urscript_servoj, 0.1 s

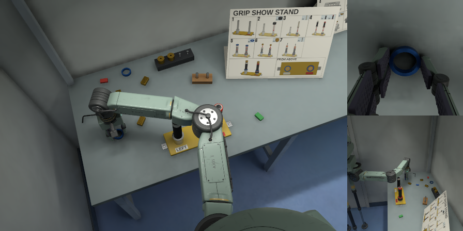R joints 23 93 -88 86 -87 92 -117, 763 199 823, -1 1 -100, 1 -100 -1, 43. Torso joints 617. Base. Camera 186 81 1893, 47 -10 -88, -32 -95 -6
servoj([0.4003, 1.6194, -1.5372, 1.4998, -1.5149, 1.6056, -2.0480])
rq_move(164)
set_torso([0.617])
set_base([0.000, 0.000, 0.0000])

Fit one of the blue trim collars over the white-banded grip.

servoj([0.4002, 1.6275, -1.5303, 1.4988, -1.5076, 1.6130, -2.0480])
rq_move(183)
